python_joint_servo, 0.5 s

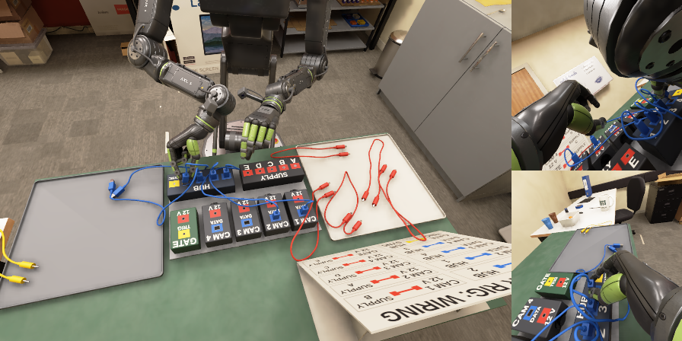R joints 44 14 -67 82 -14 -96 154, 596 -118 82, 74 9 -67, 13 -99 1, 4, tips 14 30 124, 20 54 126, 6 45 62, -10 43 56, -22 41 51. L joints 8 9 -26 103 -24 -19 30, 563 46 148, 78 -21 -60, -55 23 -80, 12, tips 15 -27 124, 15 -66 125, 6 -43 74, -10 -41 66, -21 -39 59. Torso joints 432. Base. Camera 937 68 625, -57 1 -82, -6 100 5
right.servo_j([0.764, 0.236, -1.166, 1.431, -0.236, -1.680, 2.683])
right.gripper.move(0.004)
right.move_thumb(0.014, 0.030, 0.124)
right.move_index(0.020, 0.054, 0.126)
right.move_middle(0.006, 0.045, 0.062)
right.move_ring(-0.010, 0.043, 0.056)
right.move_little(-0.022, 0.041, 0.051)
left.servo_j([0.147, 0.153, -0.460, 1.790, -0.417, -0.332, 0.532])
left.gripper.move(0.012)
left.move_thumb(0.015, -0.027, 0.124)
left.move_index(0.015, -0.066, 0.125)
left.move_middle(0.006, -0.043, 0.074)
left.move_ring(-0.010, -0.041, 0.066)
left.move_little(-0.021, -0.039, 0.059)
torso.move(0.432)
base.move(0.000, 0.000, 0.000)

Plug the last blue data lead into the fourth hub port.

right.servo_j([0.763, 0.234, -1.168, 1.424, -0.234, -1.676, 2.683])
right.gripper.move(0.000)
right.move_thumb(0.021, 0.050, 0.118)
right.move_index(0.020, 0.034, 0.117)
right.move_ring(-0.011, 0.042, 0.056)
right.move_little(-0.021, 0.041, 0.052)
left.servo_j([0.146, 0.153, -0.460, 1.791, -0.417, -0.333, 0.532])
left.gripper.move(0.013)
left.move_middle(0.006, -0.043, 0.075)
left.move_ring(-0.010, -0.041, 0.065)
left.move_little(-0.021, -0.039, 0.058)
